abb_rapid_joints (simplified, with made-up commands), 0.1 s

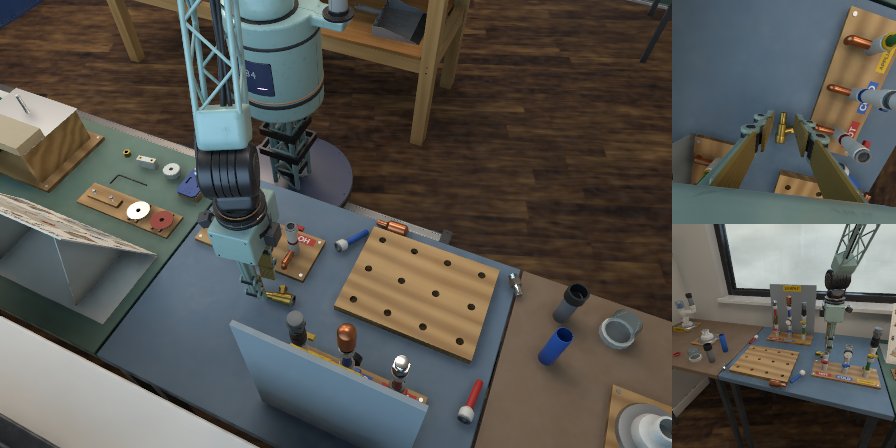R joints -28 50 97 2 33 -71, 755 389 66, -1 1 -100, -99 -14 0, 41. Torso joints 162. Base. Camera 1170 773 977, -54 -27 -80, -42 91 -2
MoveAbsJ [-28.0,50.2,96.6,1.5,33.1,-71.2], v10, fine, tool0;
g_MoveTo 40.6;
Set_torso [162.5];
Set_base [0.0,0.0,0.0];

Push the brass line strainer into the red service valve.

MoveAbsJ [-33.2,51.5,91.2,-14.2,43.4,-53.9], v800, fine, tool0;
g_MoveTo 40.4;
Set_base [0.1,0.1,0.0];
